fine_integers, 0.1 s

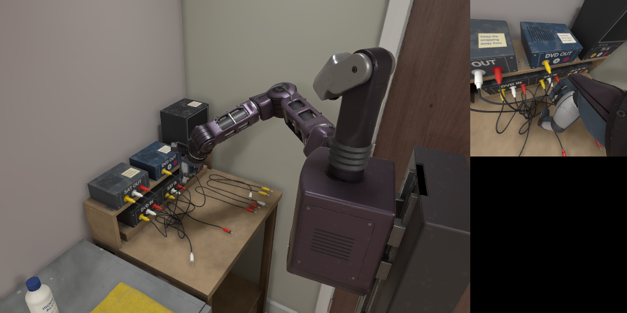R 530 -238 974, 11 41 -91, 57 -77 -28, 10, tips 14 23 91, 14 56 92, 5 36 62, -8 34 55, -18 33 50. Base. Camera 56 538 1619, 30 -80 -51, -93 -37 3
52973,-23777,97439,-26337,-8038,-3180,1035,1418,2312,9062,1446,5600,9161,535,3614,6218,-823,3400,5523,-1805,3301,4973,0,0,0

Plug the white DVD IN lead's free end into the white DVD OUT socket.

49996,-19918,95485,-23548,-13982,-1722,1034,1422,2306,9063,1418,5643,9150,535,3619,6233,-824,3400,5535,-1783,3306,4979,-1,5,-1
